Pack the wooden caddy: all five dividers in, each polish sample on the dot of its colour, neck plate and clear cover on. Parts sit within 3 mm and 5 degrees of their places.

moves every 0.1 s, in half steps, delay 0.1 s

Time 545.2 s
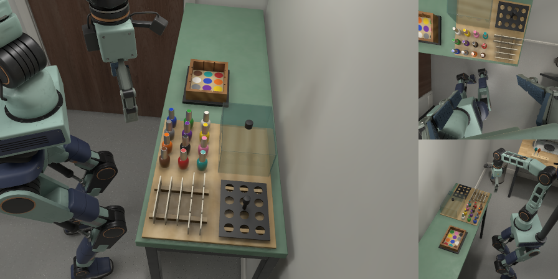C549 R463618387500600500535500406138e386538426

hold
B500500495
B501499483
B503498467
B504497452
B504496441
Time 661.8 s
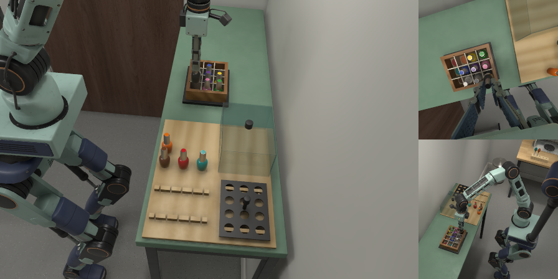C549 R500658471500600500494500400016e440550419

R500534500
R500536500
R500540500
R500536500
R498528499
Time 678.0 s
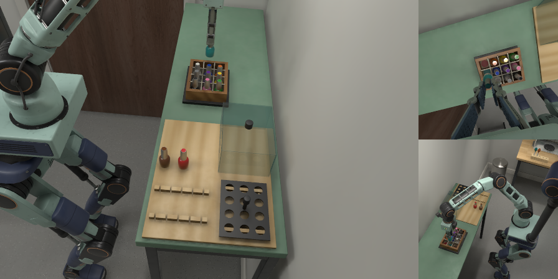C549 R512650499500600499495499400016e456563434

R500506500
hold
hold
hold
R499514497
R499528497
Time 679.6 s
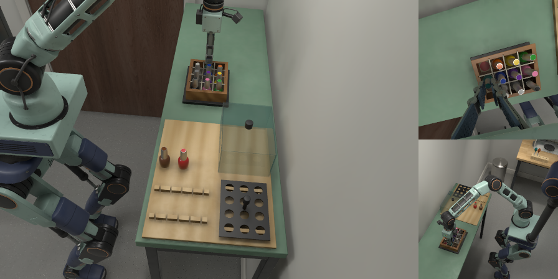C549 R512671499500600499495499400016e461569435

R500504500
hold
hold
hold
hold
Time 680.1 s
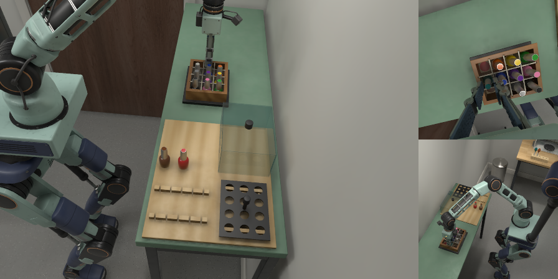C549 R512672499500600499495499400027e462569435

R500480500
R499458497
R497436486
R493432468
R489450433
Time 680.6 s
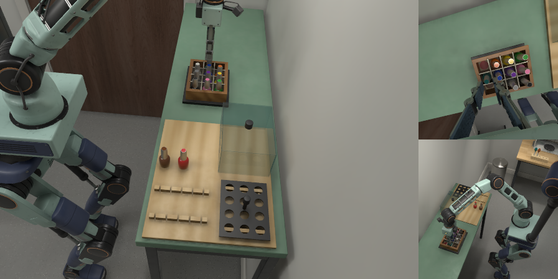C549 R511662497500600500495500400027e459566434

R484478406
R483494392
R480498393e458466438
R480500393
R481500391
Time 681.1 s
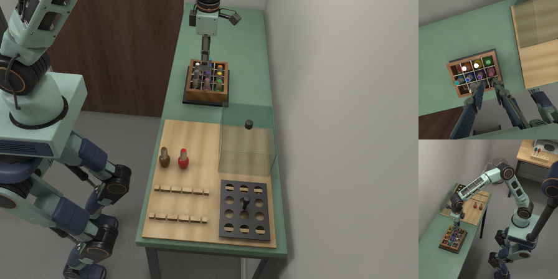C549 R507657470501600500495500400027e447554418

R480500393
R480502393
R481502391
R481504391
R480504393e461486472
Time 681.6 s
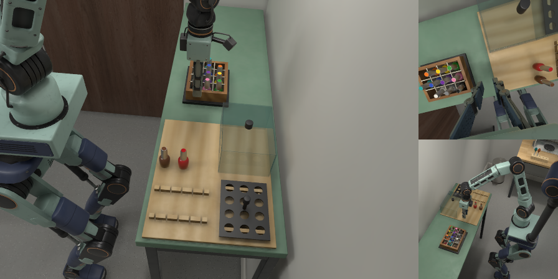C549 R502657440500600500495500400027e433547408

R480506393
R481506388
R482508394
R480512393
R483514399
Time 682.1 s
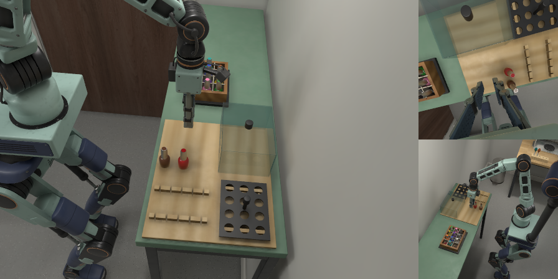C549 R497659411500600500495500400027e423544401

R486516417
R490518443
R494516471
R499512490498498499500
R500506500
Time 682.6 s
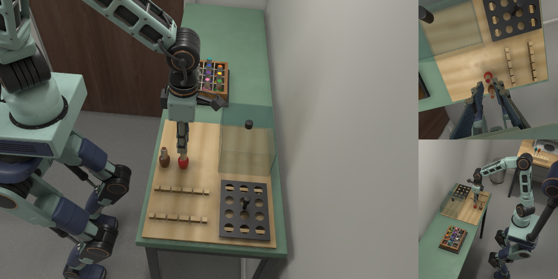C549 R494664395500600500495500400027e421544396

hold
R500500500
hold
R500502500
R502512501
R502524501
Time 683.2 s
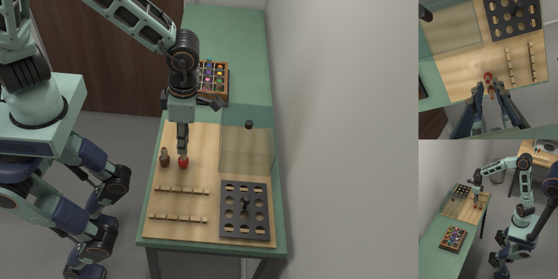C549 R494665395500600500496500400027e422544396

R502532501e516512481
R499532502
R500522500
R500512500
R500506500
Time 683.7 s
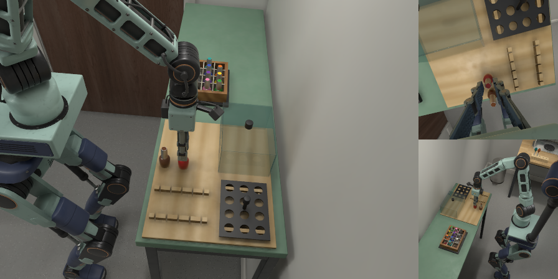C549 R494672395500600500496500400027e425547393

hold
hold
R500500500500500500473
hold
hold
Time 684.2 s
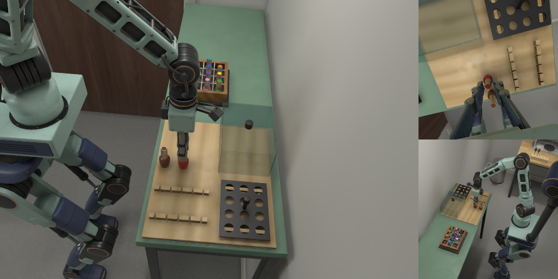C549 R494672395500600500496500400021e426547392

hold
hold
hold
hold
hold
R501480503
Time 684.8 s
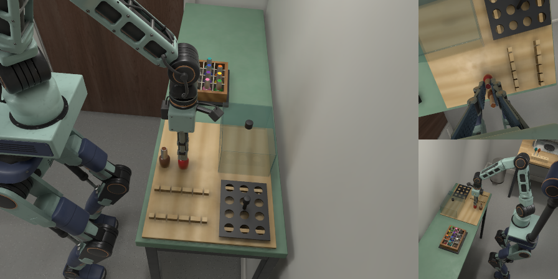C549 R494672395500600500496500400016e426547392

R502460508
R509444528
R515440553
R521444578
R525454594
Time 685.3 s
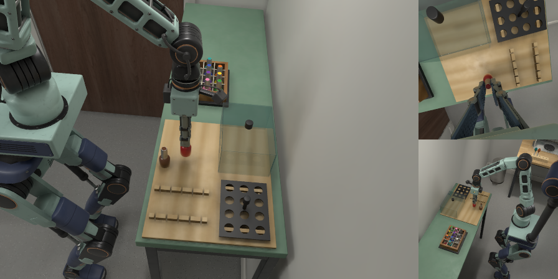C549 R496662401500600500496500400016e422544398

R528464601
R528472601502502501500
R527478602e534510509
R528480605e540514510
R529484604
